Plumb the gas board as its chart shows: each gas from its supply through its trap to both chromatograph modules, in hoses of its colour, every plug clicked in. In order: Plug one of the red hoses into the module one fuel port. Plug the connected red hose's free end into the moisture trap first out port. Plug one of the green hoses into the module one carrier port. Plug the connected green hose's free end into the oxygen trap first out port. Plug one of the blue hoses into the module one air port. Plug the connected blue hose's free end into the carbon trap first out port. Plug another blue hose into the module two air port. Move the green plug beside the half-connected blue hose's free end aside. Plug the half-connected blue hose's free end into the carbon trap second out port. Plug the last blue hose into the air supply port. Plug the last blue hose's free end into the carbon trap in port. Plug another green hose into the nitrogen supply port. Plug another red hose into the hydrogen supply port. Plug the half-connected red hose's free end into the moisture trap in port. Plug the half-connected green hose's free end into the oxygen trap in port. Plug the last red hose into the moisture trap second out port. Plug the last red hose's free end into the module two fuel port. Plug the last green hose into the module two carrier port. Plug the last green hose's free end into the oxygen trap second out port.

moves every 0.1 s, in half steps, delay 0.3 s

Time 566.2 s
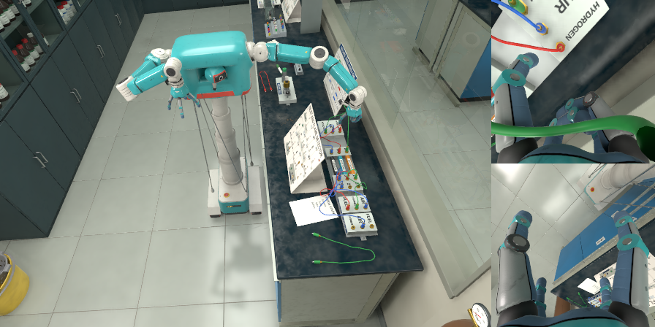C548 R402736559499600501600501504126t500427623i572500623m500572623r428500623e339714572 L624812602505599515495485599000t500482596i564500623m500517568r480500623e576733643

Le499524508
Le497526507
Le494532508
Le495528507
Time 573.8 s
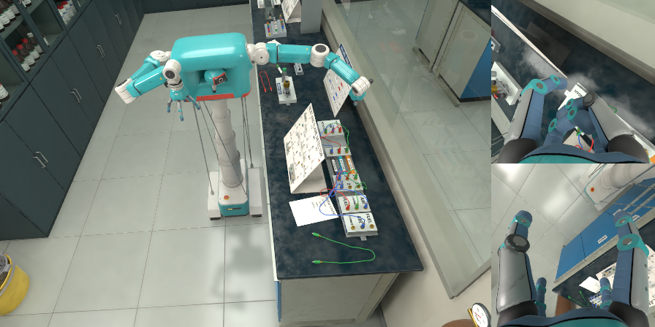C548 R402736549499600500600501504126t500427623i572500623m500572623r428500623e339714562 L630785617514579559598497479000t500483596i520500623m500517568r480500623e577730640

B561500499
B565500499
B567500499
B567500499
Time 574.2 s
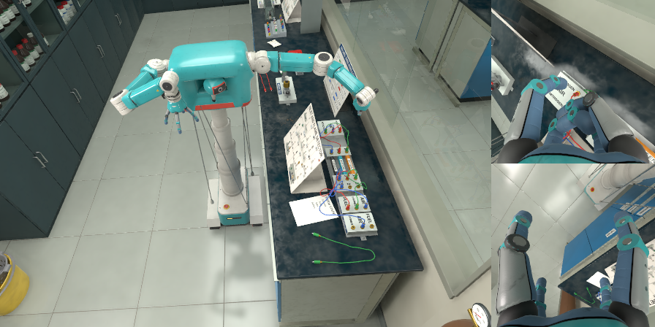C548 R403736525499600501600501504126t500427623i572500623m500572623r428500623e340714538 L631785592514579559598497479000t500482596i520500623m500517568r480500623e578730616

B566500499
B563500499
B558500498
B553500498
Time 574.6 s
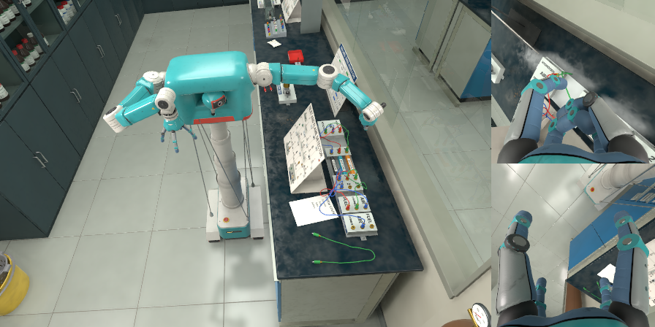C548 R405736496499600501600501504126t500427623i572500623m500572623r428500623e341714509 L632785563515579559598497479000t500483596i520500623m500517568r480500623e580730587

B546499499
B537499499
B528499501
B518499503
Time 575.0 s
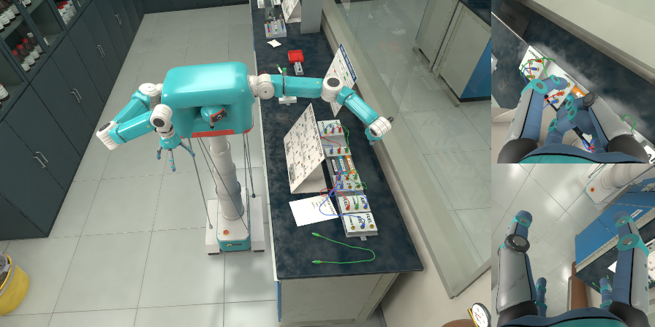C548 R405736470499600501600501503126t500427623i572500623m500572623r428500623e342714486 L633785535515579559598498479000t500482596i520500623m500517568r480500623e581730563

B508499503
hold
hold
hold
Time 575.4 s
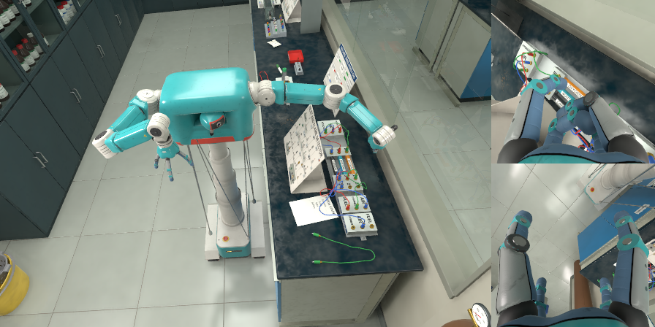C548 R405736464499600501600501503126t500427623i572500623m500572623r428500623e342714478 L633785529515579559598498479000t500482596i520500623m500517568r480500623e581730554

hold
hold
hold
hold
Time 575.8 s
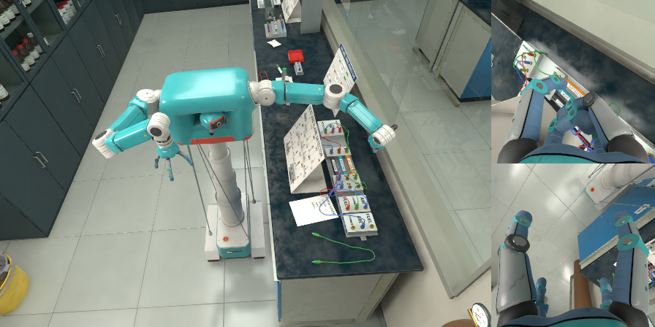C548 R406736464499600501600501504126t500427623i572500623m500572623r428500623e342714477 L633785530515579559598498479000t500482596i520500623m500517568r480500623e581730554

hold
hold
L496500509503508508500
L491504520506516518500
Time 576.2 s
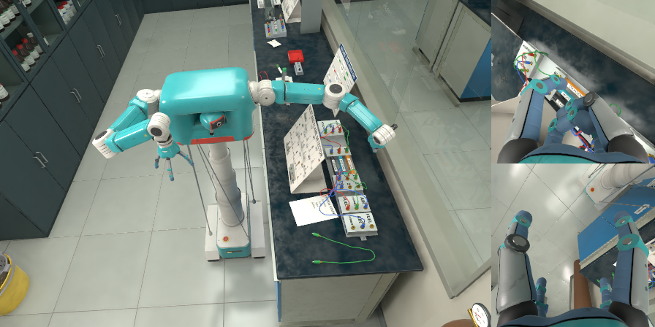C548 R406736464499600501600501504126t500427623i572500623m500572623r428500623e343714477 L633785531515579559598497479000t500482596i520500623m500517568r480500623e581730555

L488508528507520525500
L484510532509526530500
L478514536510532539500
L477520540509538545500
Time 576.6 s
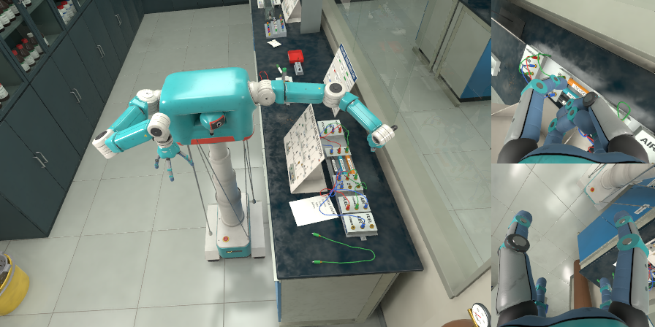C548 R406736464499600501600501504126t500427623i572500623m500572623r428500623e343714477 L631786535511578561594513467000t500483596i520500623m500517568r480500623e581729557

L476524542508538547500
L473526539508538547500
L472530536507538546500
L473534532505536545500
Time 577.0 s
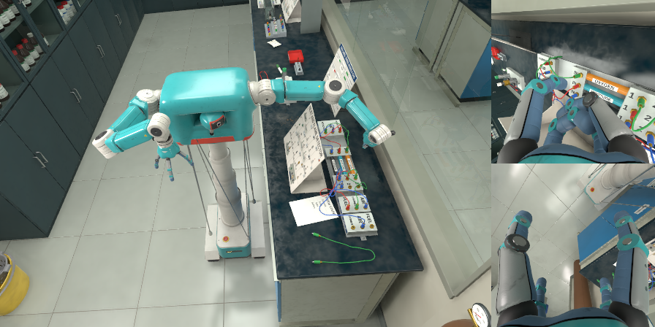C548 R406736464499600501600501504126t500427623i572500623m500572623r428500623e343714477 L626791542504576565575540448000t500482596i520500623m500517568r480500623e581727561

L472542531502534546500
L472550531502534546500
L475556533502530542500
L480562533499524534500
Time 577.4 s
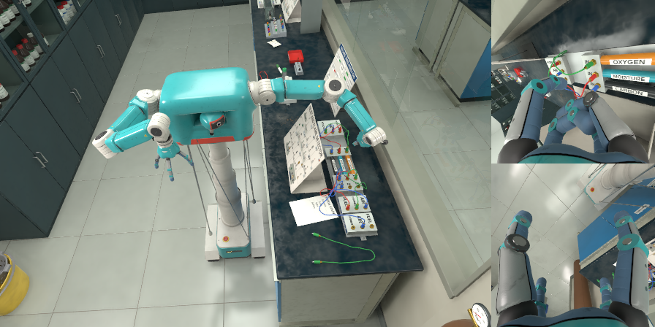C548 R406736464499600501600501504126t500427623i572500623m500572623r428500623e343714477 L620799550496573568540564434000t500482596i520500623m500517568r480500623e581730565

L485566531499514519500
L492564529
L497552523
L499538517500500500500
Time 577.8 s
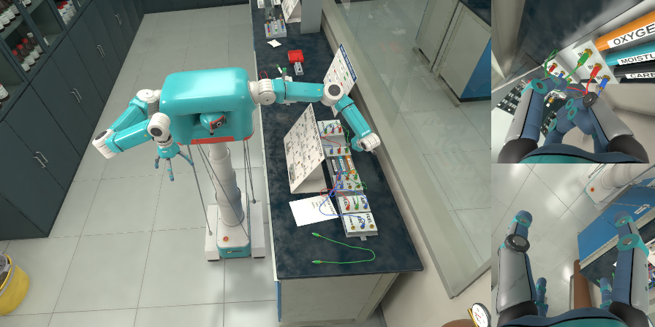C548 R406736464499600501600501504126t500427623i572500623m500572623r428500623e343714477 L616813557490571570510571430000t500483596i520500623m500517568r480500623e580738566

L501518509
hold
L499498502
hold
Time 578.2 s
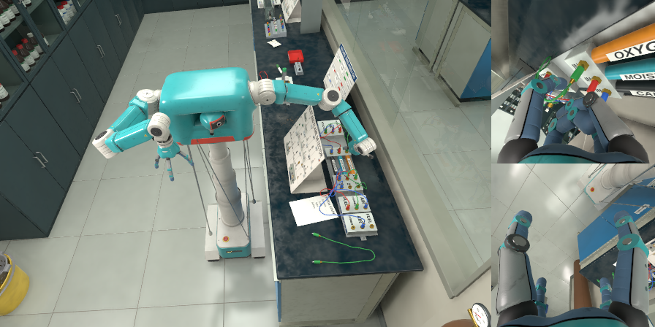C548 R406736464499600501600501504126t500427623i572500623m500572623r428500623e343714477 L615822560490571570510571430000t500482596i520500623m500517568r480500623e579744566

L499500502
L499512508
L499524519
L497520527e496514516
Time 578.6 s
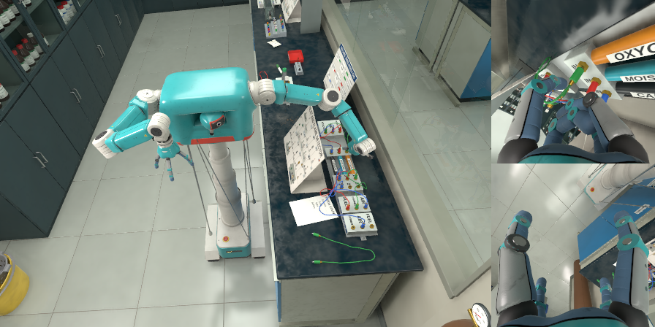C548 R406736464499600501600501504126t500427623i572500623m500572623r428500623e343714477 L615822561490571570510571430000t500483596i520500623m500517568r480500623e579744567

L497510529e499504519
L499502519e498498514
hold
hold
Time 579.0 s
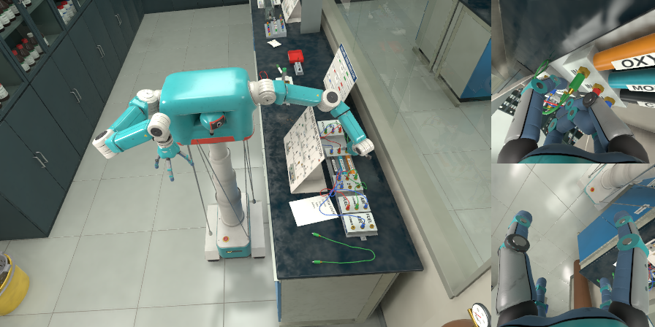C548 R406736464499600501600501504126t500427623i572500623m500572623r428500623e343714477 L615826566490571570510571430000t500482596i520500623m500517568r480500623e578746569

hold
Li492500500r509500500
Li490500500r510500500
hold
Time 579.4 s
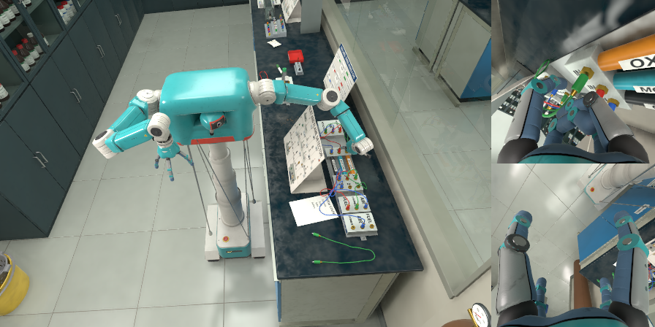C548 R406736464499600501600501504126t500427623i572500623m500572623r428500623e343714477 L615826566490571570510571430000t500483596i520500623m500517568r480500623e578746570

hold
hold
hold
hold
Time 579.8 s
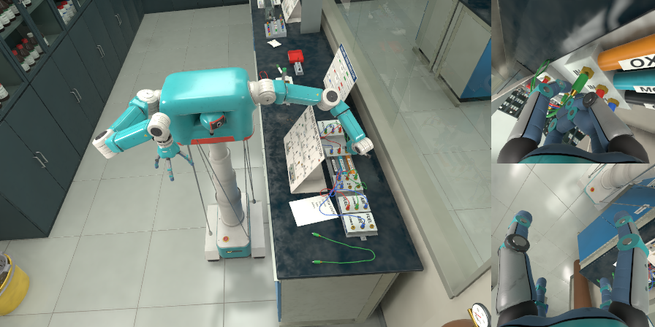C548 R406736464499600501600501504126t500427623i572500623m500572623r428500623e343714477 L615826566490571570510571430000t500483596i511500623m500517568r489500623e578746570

hold
hold
Li495500499r505500499
L499498502
Li493500498r507500498
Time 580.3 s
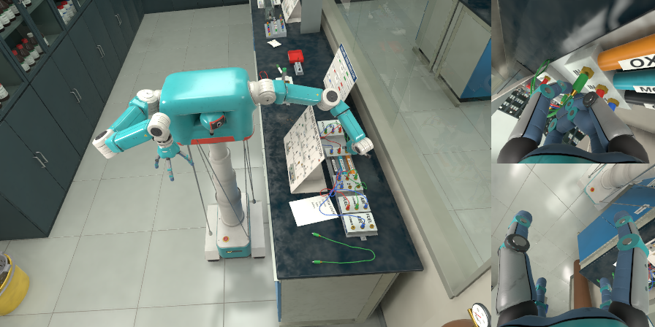C548 R406736464499600501600501504126t500427623i572500623m500572623r428500623e343714477 L615826566490571570510571430000t500482596i510500623m500517567r489500623e578746570

Li490500496r510500497
Li487500494r513500495
Li485500492r516500493
Li483500489r517500490
Lr518500488
